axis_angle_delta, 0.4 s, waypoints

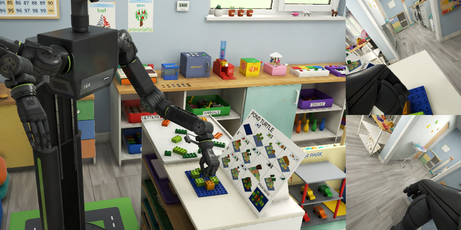R 277 -442 421, -1 0 -100, 92 -39 -1, 81, tips 13 -10 103, 18 89 104, 3 90 105, -11 90 102, -24 88 86. L 540 146 68, -9 -22 -97, -87 49 -3, 0, tips 17 -37 67, 14 -41 105, 5 -37 62, -8 -34 55, -18 -32 50. Base. Camera 1013 -1094 910, -42 82 -40, 88 47 5

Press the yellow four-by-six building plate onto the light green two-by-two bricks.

right position: 0.0 0.0 0.0; thumb: 0.0 0.0 0.0
left position: -7.0 14.1 0.1; rotation: 0.07 -0.15 0.99 28.3; thumb: 0.0 0.0 0.0; index: 0.0 -0.1 0.0; middle: 0.0 0.0 0.0; ring: 0.0 0.0 0.0; little: 0.0 0.0 0.0
